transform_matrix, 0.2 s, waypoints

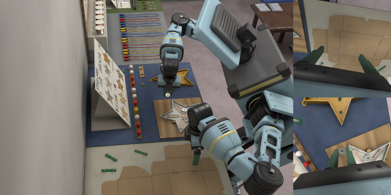R 436 -132 65, -1 -18 -98, -100 7 -1, 23. L 360 318 155, 0 0 -100, 0 100 0, 110. Base. Camera 569 1186 1222, -1 -74 -67, -100 0 1
right matrix: -0.068 -0.998 -0.006 0.436 -0.982 0.068 -0.175 -0.132 0.175 -0.006 -0.985 0.065; gripper: 0.023
left matrix: -1.000 -0.001 0.000 0.360 -0.001 1.000 0.000 0.318 0.000 0.000 -1.000 0.155; gripper: 0.110
base: 0.000 0.000 0.000

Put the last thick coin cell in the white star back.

right matrix: -0.070 -0.998 0.004 0.357 -0.997 0.070 -0.025 -0.006 0.024 -0.005 -1.000 0.062; gripper: 0.013
left matrix: -1.000 -0.001 0.000 0.361 -0.001 1.000 0.000 0.318 0.000 0.000 -1.000 0.155
base: 0.000 -0.001 0.000
